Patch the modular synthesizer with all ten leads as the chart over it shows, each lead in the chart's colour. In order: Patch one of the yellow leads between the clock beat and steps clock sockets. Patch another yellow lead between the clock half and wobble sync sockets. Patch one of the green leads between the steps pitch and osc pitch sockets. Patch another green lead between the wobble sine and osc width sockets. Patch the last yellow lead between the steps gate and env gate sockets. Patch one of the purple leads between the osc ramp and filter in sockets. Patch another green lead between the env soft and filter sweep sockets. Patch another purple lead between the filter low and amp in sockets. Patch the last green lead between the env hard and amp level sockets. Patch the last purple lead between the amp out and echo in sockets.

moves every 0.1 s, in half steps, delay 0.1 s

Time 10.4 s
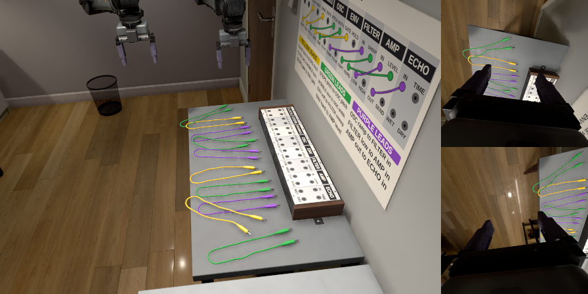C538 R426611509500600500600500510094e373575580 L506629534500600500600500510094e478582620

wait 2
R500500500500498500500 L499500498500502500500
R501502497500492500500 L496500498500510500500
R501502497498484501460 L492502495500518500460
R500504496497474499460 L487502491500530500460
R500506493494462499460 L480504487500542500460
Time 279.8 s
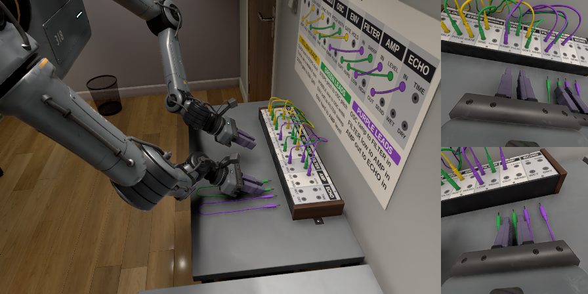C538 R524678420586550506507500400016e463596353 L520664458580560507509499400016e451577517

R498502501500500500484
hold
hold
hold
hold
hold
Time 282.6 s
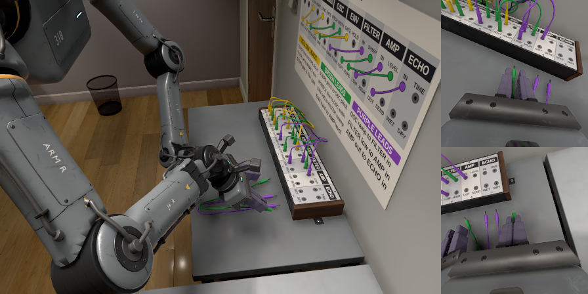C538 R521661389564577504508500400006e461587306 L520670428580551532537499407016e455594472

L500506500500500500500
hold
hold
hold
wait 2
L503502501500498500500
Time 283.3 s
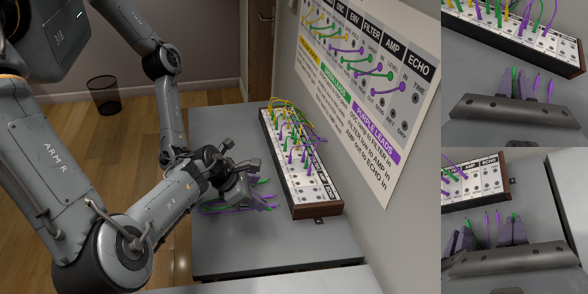C538 R521661389564577505508500400006e461587306 L520672427580551532538499407016e453595471

L507504500500496500500
L510508501500494500500
L514514503500492500500
L511520502500494500500
L506522501500496500500
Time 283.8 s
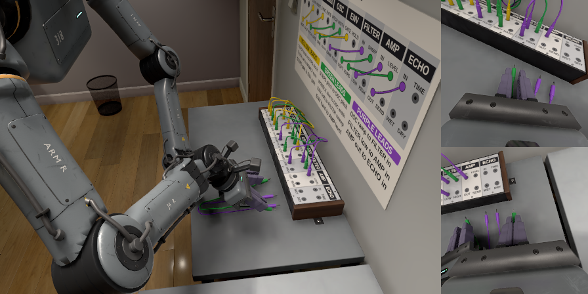C538 R521661389564577505508500400006e461587306 L523675428578551537543500410016e451596467

L503518501
L502512499
L500506500
hold
hold
L500502500501498502484
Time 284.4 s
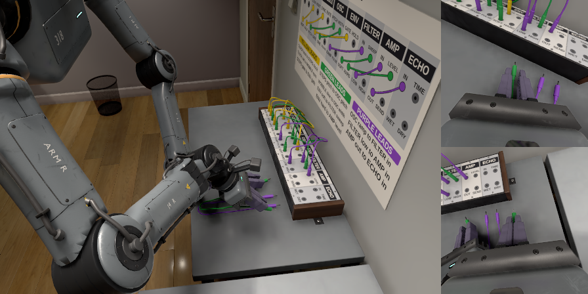C538 R521661389564577505508500400006e461587306 L523678428578551537543499410016e450597465

hold
L500502500500500500500
hold
hold
hold
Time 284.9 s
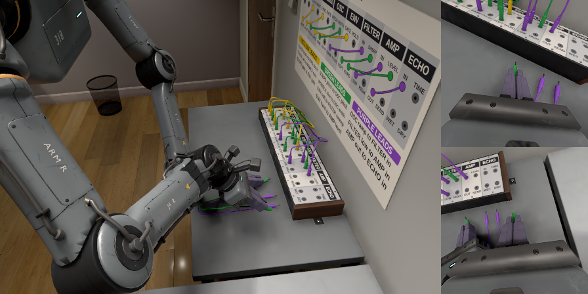C538 R521661389564577505508500400006e461587306 L523678428577551538544500410006e450597464

hold
hold
Re511492498
Re533476496
Re548464498
Re549460502
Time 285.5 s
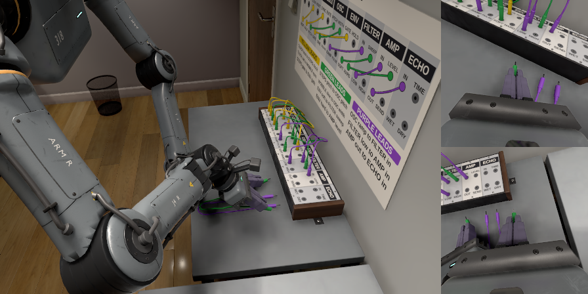C538 R521661389564577505508500400006e468582306 L523678428577550538544500410006e450597464

Re546462506
Re546462509
Re545462511
Re544462517
Re543462523
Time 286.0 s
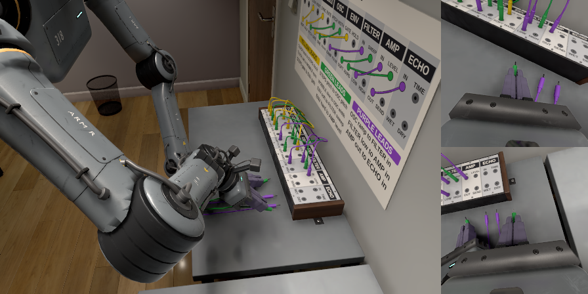C538 R521661389564577505508500400006e479573308 L523678428577550538544500410006e450597464

Re541462526
Re540462529 L500500500
R499494498e526472519 L500496500
R500484500 L500490500
R500466500 L499470503
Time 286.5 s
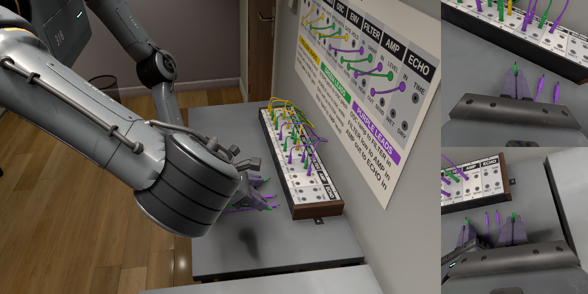C538 R521659389564577505508500400006e489563314 L523677428577551538544500410006e451597465

R500444500501502502500 L501446509498502501500
R504432502506508501500 L504424517494506502500
R507428503513516501500 L502410529489508502500
R511436502524532501500 L505406542479506501500
R520450502535550504500 L511404550464502499500
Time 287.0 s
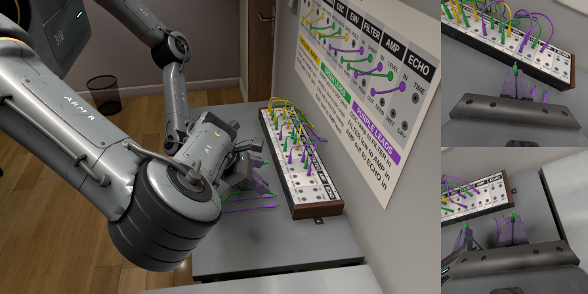C538 R522643389563577505498507400006e484565307 L523658433578555530539494408006e460590479

R527470502544564505500 L518402558449492494500
R533488503550576504500 L526402564439482489500
R540496503554582503500 L536414567432474486500
R544498503554584503500 L542430570429466486500
R546500502553586502500 L543456572429458489500
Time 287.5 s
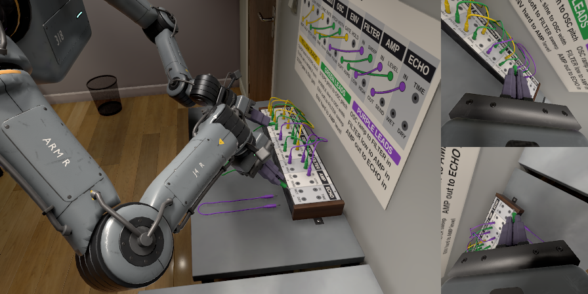C538 R531638389560580498437545437005e468583308 L530633449580559511550446432006e447583513

R546500502552586500500 L545482574428452491500
R545498504551586498500 L545496574428448491500
R545498507548586498500 L545498574428448491500
R544498517547588496500 L543500572428448491500e463522486
R543500530549588495500 L544500569429448493500
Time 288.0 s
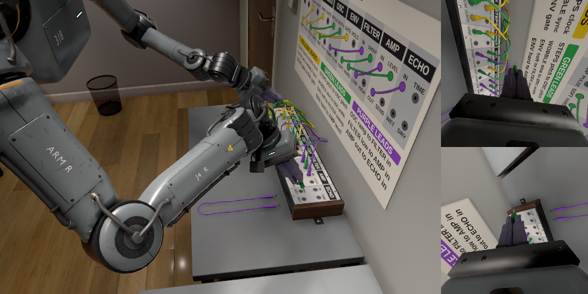C538 R543639390554583490421555528005e462593321 L542629469581559508558419509006e428587519

R541500542548588493500 L545500559427448494500
R539500551547588492500 L546500549427446494500
R538498556544588491500 L544500539430444497500
R534498557544586491500 L543502527429446505500
R527500557541580490500 L539504516432444512500
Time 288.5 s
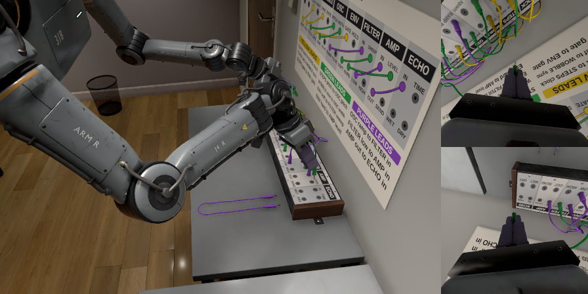C538 R554639403548586484481528594005e468593342 L555630483578561508531450581006e424596507

R522504553536572489500 L531504508437444521500
R515516545527556490500 L521504503448450526500
R508530535517536494500 L513506501460460530500
R501546521510520496500e497494533 L503506498476472529500
R501554509e496500519 L499502498487486525500
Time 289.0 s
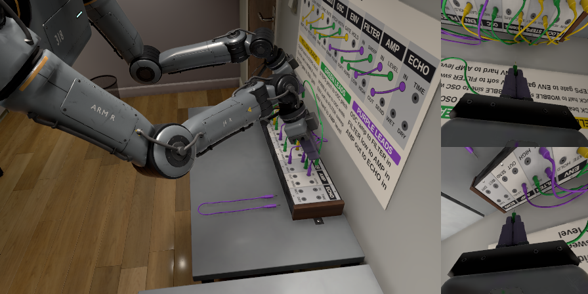C538 R558644416545587482535502594005e471589362 L561631485559581505492499600006e438601482

R499554503e494502516 L497502499494494516500
R497550502 L498502501498498508500
R499538498501500502500
R500522500
R500508500
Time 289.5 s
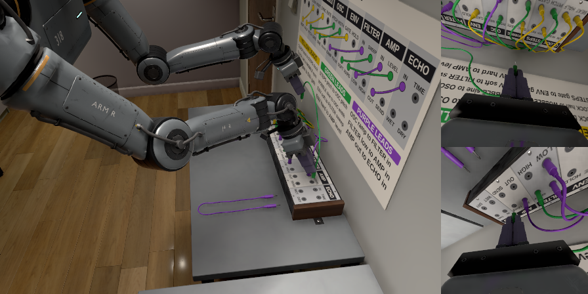C538 R558657416545588482536501593005e470588367 L561632485550587505488502599006e445599477

hold
hold
hold
R501502502
R499502503
R498504504500498500500
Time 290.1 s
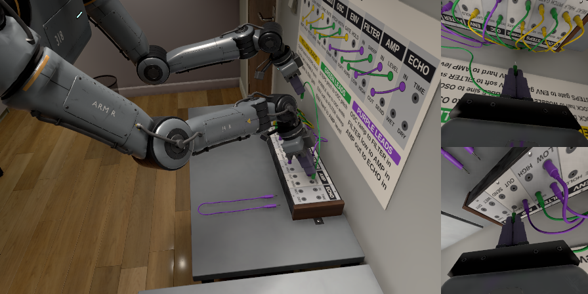C538 R558658416545588482536501593005e470588367 L561632485550587505488502599006e445599477

R499508503
R499510503
R501508502
R500506500
R500506500
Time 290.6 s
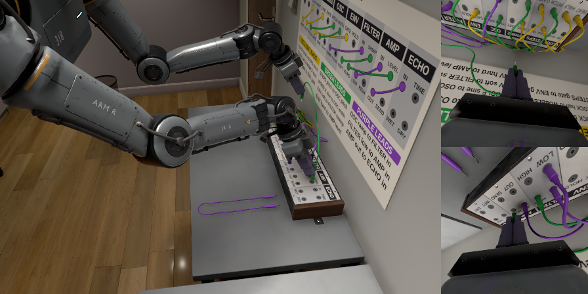C538 R558660417545587482535501594005e470588368 L561632485550587505488502599006e445599477

hold
hold
hold
R497506499
R497512499
R495518496
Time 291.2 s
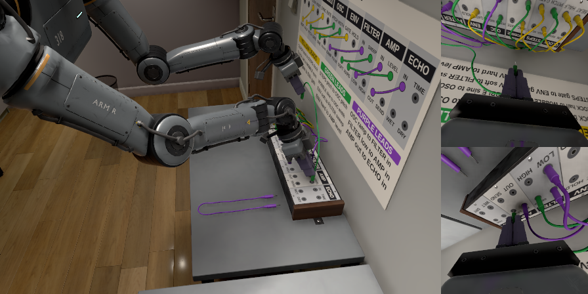C538 R558660417545587482535501594005e470588369 L561632485550587505488502599006e445599477

R494520494
R489526490
R487532487
R485532484
R484532482
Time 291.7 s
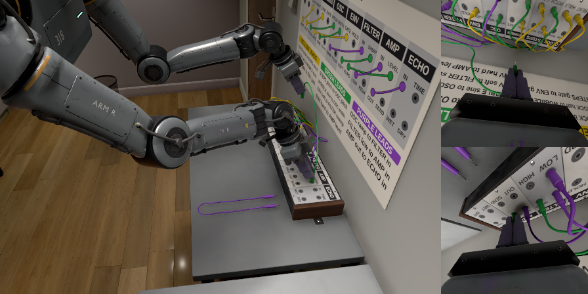C538 R558662417547586483535499594005e469589368 L561632485550586505488502599006e445599477

R484534482
R485532484
R487524487
R492516491
R497508495
R500500500
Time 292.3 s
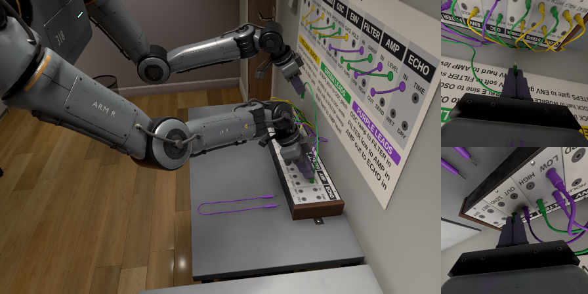C538 R558662417547586483535499594005e468589368 L561632485550587505488502599006e445599477

R500498500
hold
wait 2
R500500500500500500511
R500504500
hold
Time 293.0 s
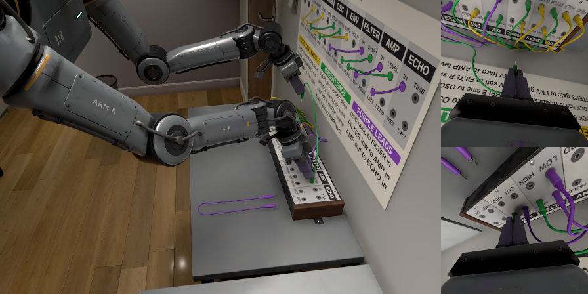C538 R558662417545588482535501594005e469588369 L561632485550587505488502599006e445599477

R500504500
hold
R500498500
R497490502
R490482504
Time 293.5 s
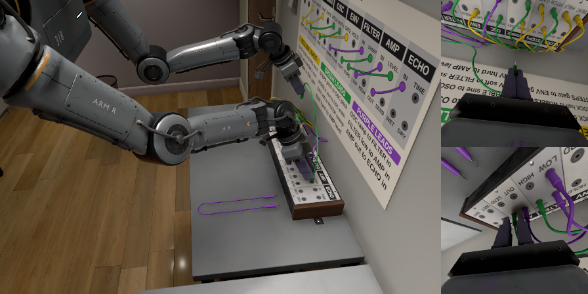C538 R558662417545588482535501594016e469588369 L561632485550587505488502599006e445599477

R484472505
R481464507
R479456508
R479456508498498501500 L501500497
R485460502497494502500 L502500492500496500500
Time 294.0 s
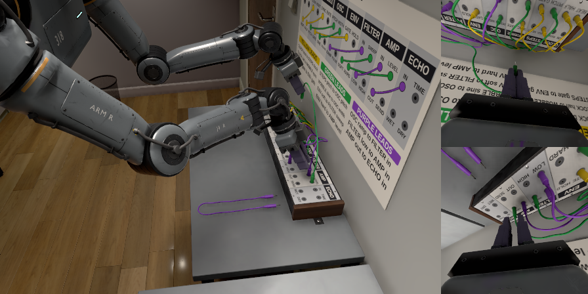C538 R553651419545588483535501594016e468591364 L561632484550587505488502599006e445599477

R488464493494488502500 L502500485500492500500
R494470483489472502500 L503500467500488500500
R493480471485456502500 L505500452500482500500
R491488460477438501500 L507500436501474502500
R491494456469420500500 L508500426501470502500
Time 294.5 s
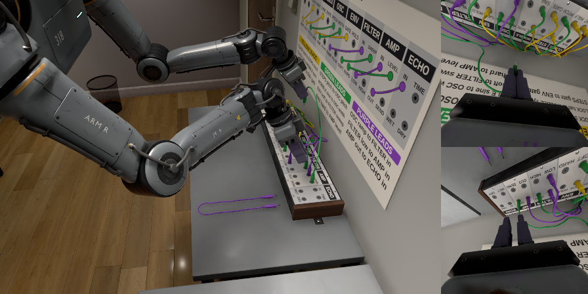C538 R550644415548587486508511599016e468593354 L562632476549587511475502597006e445599479

R487498454464408499500 L508500419500468500500
R480500454462400496500 L505500419497468499500
R477500456461398491500e476498399 L498500423498470501500
R475498454460398490500e487484397 L488498429500474500500
R475498454460402485500e498468397 L474498441500480500500
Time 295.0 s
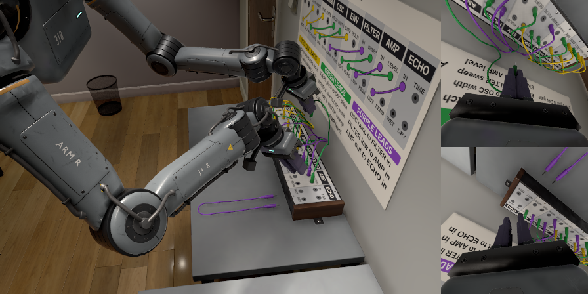C538 R545643402557582505431544557016e462596329 L562632455543587525448502585006e456593478

R472500456460408483500 L458502456498484501500
R469500463461416480500 L450506473498490501500
R471498469462422477500 L447512484
R472500478461430475500 L451524493
R470500486461438475500 L459538495
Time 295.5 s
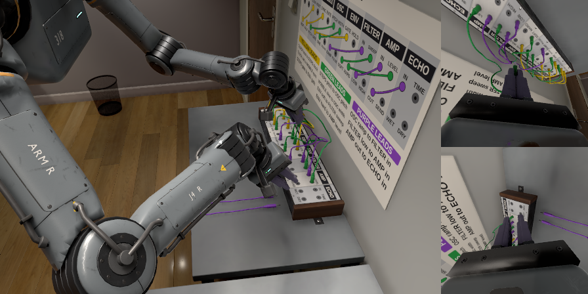C538 R536643391561576524433565464016e465579299 L549634445540587528439502579006e453594480

R470498493459444474500 L473552498
R471498495460446471500 L487558499
R470498498457448470500 L494560499
R470498498456450471500 L499558498
R470502498456452471500 L500554500
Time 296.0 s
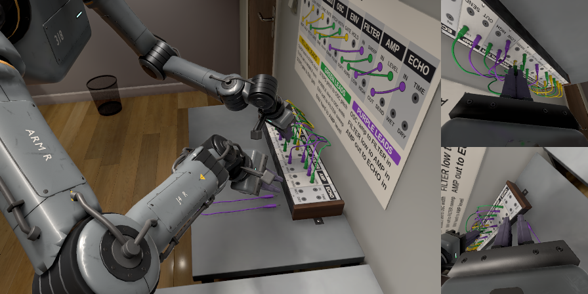C538 R528642390566570528476555420016e468572293 L545648445540587528439502579006e449596479

R472508497455454470500 L500544500
R475516497454458472500 L500528500
R482524497456464476500 L501516502
R486530497462476481500
R491534496469488484500 L500502500
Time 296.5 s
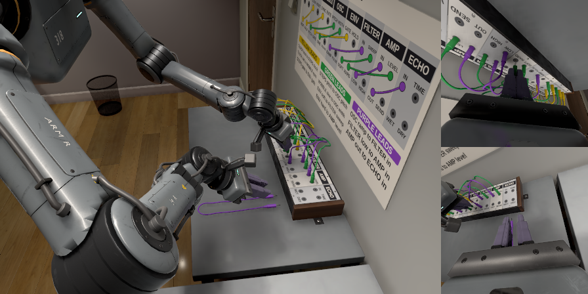C538 R522646389572564527521516404016e473569296 L545657445540587528439502580006e448598476

R493530497479496490500
R496524498487504494500
R498514497493508497500
R497506499497508499500
hold
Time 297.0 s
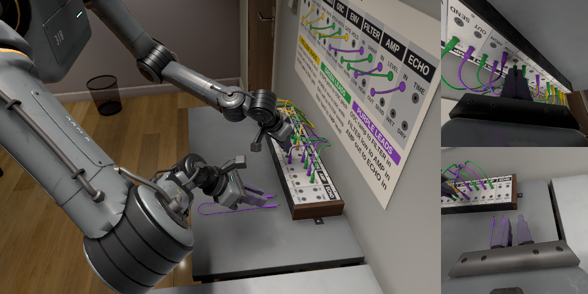C538 R520653388577562517522500402016e476574305 L545658445540587528439502580006e448598476

R503500501500502500500
hold
R500500500
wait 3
L499502498
L499504498500498500500
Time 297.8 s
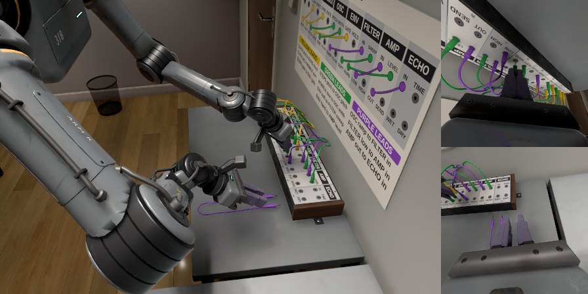C538 R520653388577562516520500402016e476574306 L545658445540587528439502580006e448598476

L499508498
L502508499
L500508500
L500506500
L500506500
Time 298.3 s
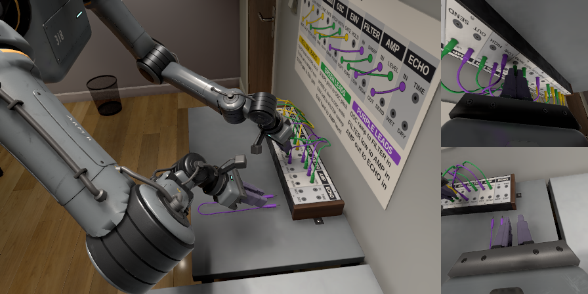C538 R520653388577562516520500402016e476574306 L545659445540587529439502579006e448598475

hold
hold
L500508500
L497514499
L496518500
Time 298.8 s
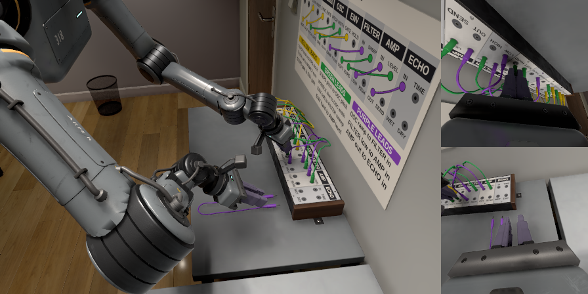C538 R520653388577562516520500402016e476574306 L545660445540587529439502579006e448598475

L492522503
L486528504
L483534506
L479536508
L481532507
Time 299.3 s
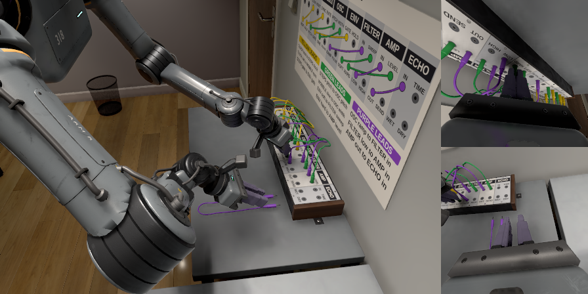C538 R521653388577562516520500402016e476574306 L545662445543586528439504579006e446598476

L479532508
L482532509
L485524507
L490516504
L497508502
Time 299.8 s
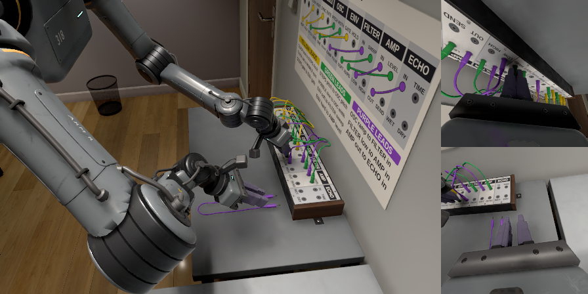C538 R521653388577562516520500402016e476574306 L545662445542586528439504579006e447598475

L500500500
L502498499
hold
hold
R502500496 L501500502500500500511
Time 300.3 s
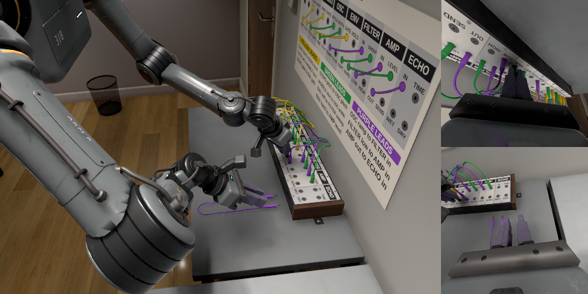C538 R520653388577562516520500402016e476574306 L545662445540587529439502579006e448598474

R506500491500502500500 L503502501
R514500481499504498500
R521500473501506497500 L500504500
R523500466501508497500
R525504465501508497500 L497500499
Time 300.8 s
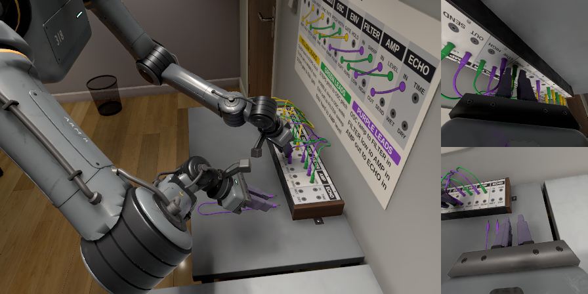C538 R525653382578561512515500401016e475573303 L545662444540587529439502579017e448598474

R525510468501506497500 L496490498
R519516471501506497500 L491480494
R511526481 L486470490
R505532492 L481462489
R501534497 L480456487
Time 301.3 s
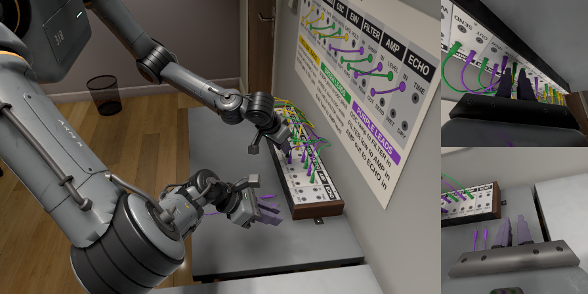C538 R529657376580559509511500401016e474573301 L542657443540587528439502579017e447598476

R502530499 L483456487502502499500
R500522500 L488460493503508501500
R498514501 L492464503507516503500
L494472509512532504500
L494482516519550507500
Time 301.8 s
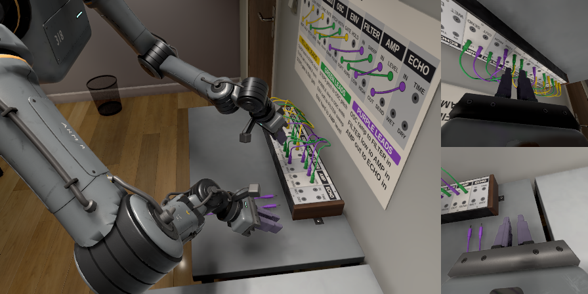C538 R529663375580559509511500401016e473577304 L539646441542586528447498585017e448597482

L491490523524570508500
L491494527530584507500
L487500527538594504500
L486500523543600501500e466482576
L483498518544600498500e481468586
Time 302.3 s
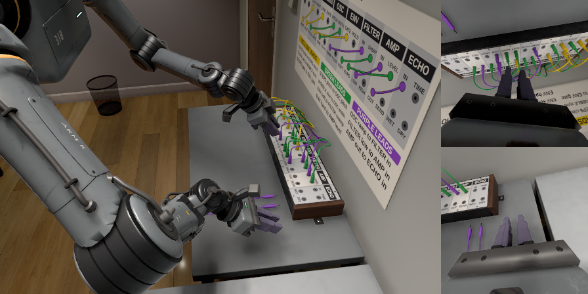C538 R529663375580559509511500401016e473577304 L535644448556582514529465589017e437596500

L483496511543596494500e496454588
L483498504546588490500
R502500499 L483498499547580489500
L483498499547572489500
L481498496548564486500
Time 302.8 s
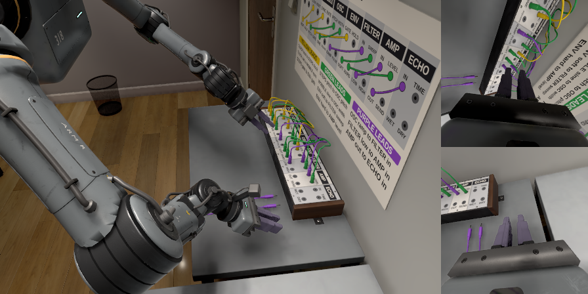C538 R529663375580559509511500401016e473577304 L531643449567574499572436526017e440583518

L481498493550556485500
L483498492551552484500
L485498481553550483500
L485498469556548483500
L486498456556546483500
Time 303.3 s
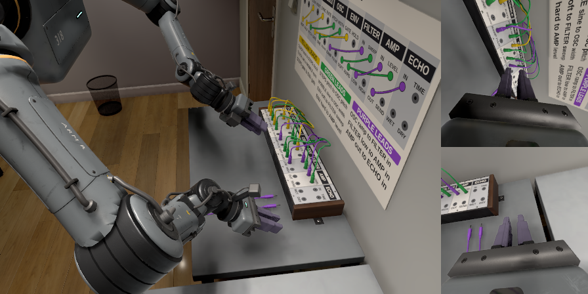C538 R529663376580559509511500401016e473577304 L526642446576565496557431456017e449571524

L487498446559546484500
L488498441559544484500
L490500435559540484500
L492504432558536487500
L496510431556530491500
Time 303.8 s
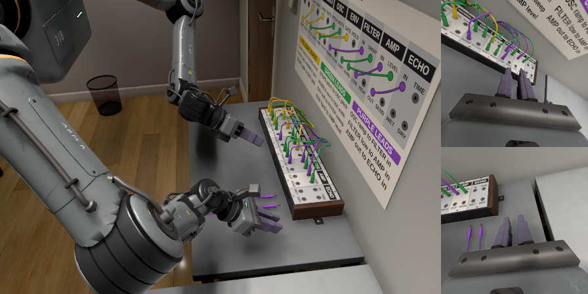C538 R529663375580559509511500401016e473577304 L523642430584555496519464409017e469567507

L497522436546518494500
L497536443536508496500
L497548454525500498500
L500556469513494499500
L499560484506494501500
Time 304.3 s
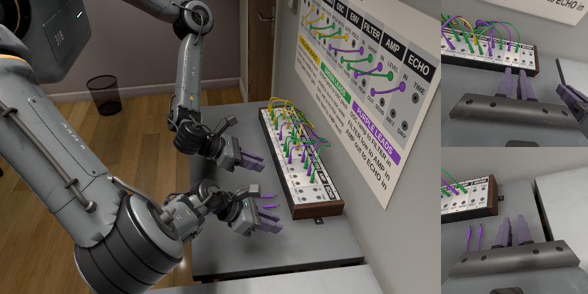C538 R529663375580559509511500401016e473577304 L523652414586550507509499400017e476573479

L497562492501494502500
L499560498
L499556498
L500546500500500500500
L500536500
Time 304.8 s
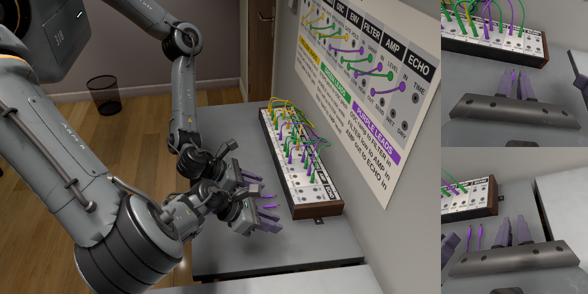C538 R529663375580559509511500401016e473577304 L523668413586551510512500401017e468583473

L500524500
L497514499
hold
hold
hold
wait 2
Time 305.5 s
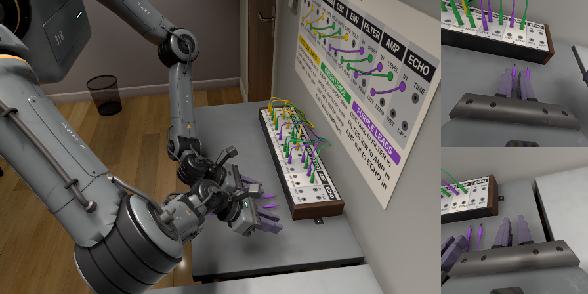C538 R529663375580559509511500401016e473577304 L522672413586551510512499401017e466585472

hold
L504502500
L507504500
L509510499500502500500
L512516500
L509522499
L507522500
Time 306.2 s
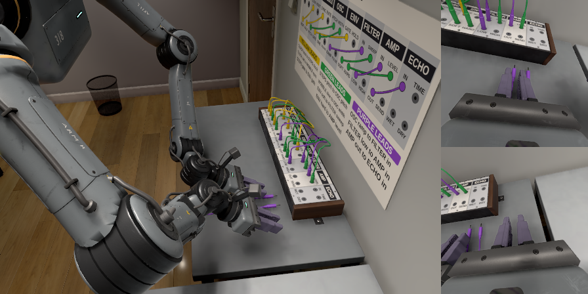C538 R529663375580559509511500401016e473577304 L525674413586551509511500401017e464587470

L503518501
L500512500
hold
hold
L500502500500500500483
hold
